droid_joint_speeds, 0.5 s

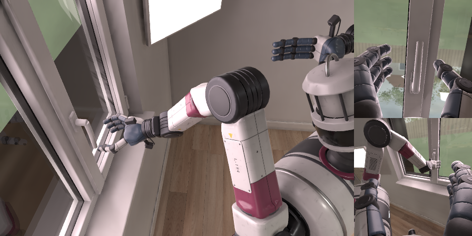R joints 152 82 81 138 -28 -30 82, 283 -107 1529, 27 96 -7, 96 -28 -9, 126, tips 0 -75 145, 23 74 147, 0 74 147, -23 74 147. L joints 153 -9 -1 119 68 44 -119, 590 366 1291, 66 67 -34, -71 71 0, 76, tips 0 48 145, 23 -46 147, 0 -46 147, -23 -46 147. Torso joints 338. Camera -41 527 1986, 57 -40 -72, -61 -79 -4

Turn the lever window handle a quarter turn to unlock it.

[0.00, 0.00, 0.00, 0.00, 0.00, 0.00, 0.00, 0.21, 0.000, 0.031, -0.001, 0.000, -0.036, -0.001, 0.000, -0.036, -0.001, 0.000, -0.036, -0.001, -0.17, 0.09, -0.10, -0.16, -0.14, -0.02, 0.04, 0.39, 0.000, 0.000, 0.000, 0.000, 0.000, 0.000, 0.000, 0.000, 0.000, 0.000, 0.000, 0.000, 0.000]
